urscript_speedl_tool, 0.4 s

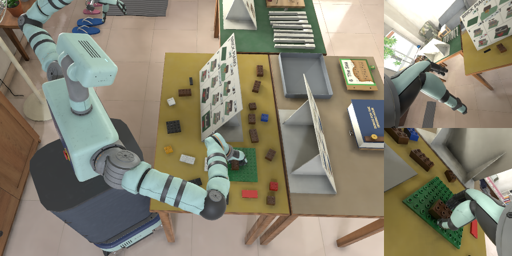R 189 1212 558, 0 100 0, 100 0 -4, 28, tips 12 18 104, 18 58 104, 4 59 105. L -337 893 1103, 0 100 0, -86 0 -51, 81, tips 13 10 103, 18 -89 104, 3 -90 105. Base. Camera 2014, 0 86 52, 100 0 0

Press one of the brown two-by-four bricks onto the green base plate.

speedl(in_tool([-0.001, 0.000, -0.021, 0.00, 0.00, 0.00]), a=5) # right
rq_move(118) # right
set_thumb([0.000, -0.022, 0.000]) # right
set_index([0.000, 0.021, 0.002]) # right
set_middle([0.000, 0.018, 0.000]) # right
speedl(in_tool([0.000, 0.001, 0.000, 0.00, 0.00, 0.00]), a=5) # left
rq_move(0) # left
set_thumb([0.000, 0.000, 0.000]) # left
set_index([0.000, 0.000, 0.000]) # left
set_middle([0.000, 0.000, 0.000]) # left
set_base([0.000, 0.000, 0.000])
